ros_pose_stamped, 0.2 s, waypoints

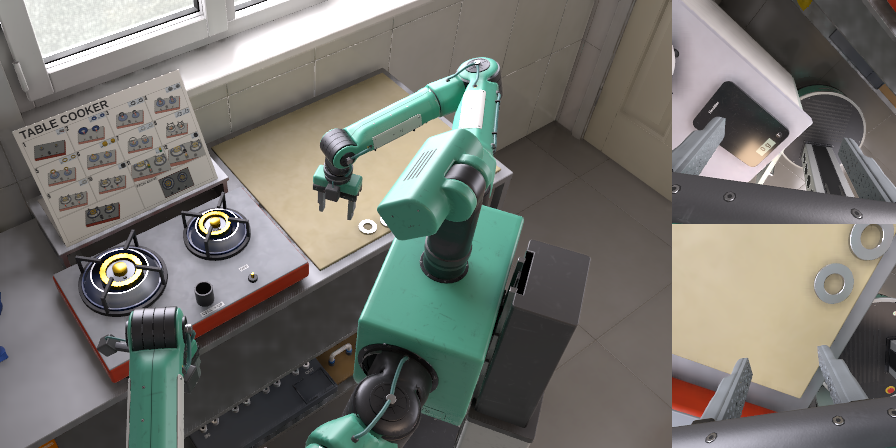R 380 -386 104, 0 0 -100, -100 -1 0, 64. L 406 310 322, 0 0 -100, 0 -100 0, 110. Base. Camera -18 764 1428, 22 -63 -75, -93 -36 3
right_pose: {position: {x: 0.3801, y: -0.3859, z: 0.1038}, orientation: {x: -0.712, y: 0.702, z: -0.002, w: 0.001}}
right_gripper: {position: 0.0639}
left_pose: {position: {x: 0.4059, y: 0.3101, z: 0.3221}, orientation: {x: -1.000, y: 0.000, z: 0.001, w: 0.000}}
left_gripper: {position: 0.1100}
base: {forward: 0.0000, left: 0.0000, turn_left: 0.000}

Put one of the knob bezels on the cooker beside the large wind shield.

right_pose: {position: {x: 0.3410, y: -0.4144, z: 0.0790}, orientation: {x: -0.696, y: 0.718, z: -0.002, w: 0.000}}
left_pose: {position: {x: 0.4058, y: 0.3103, z: 0.3222}, orientation: {x: -1.000, y: 0.000, z: 0.001, w: 0.000}}
